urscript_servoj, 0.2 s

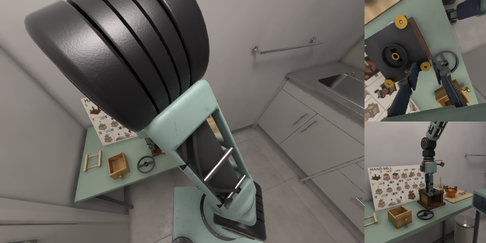R joints -73 26 -33 118 21 41 110, 322 296 119, 0 0 -100, -99 -13 0, 36. Torso joints 378. Base. Camera -3 135 690, 64 0 -77, 0 -100 0
servoj([-1.2743, 0.4609, -0.5674, 2.0675, 0.3674, 0.7137, 1.9121])
rq_move(188)
set_torso([0.378])
set_base([0.000, 0.000, 0.0000])

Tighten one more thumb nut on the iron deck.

servoj([-1.1712, 0.4362, -0.4439, 2.0675, 0.2798, 0.6950, 1.4985])
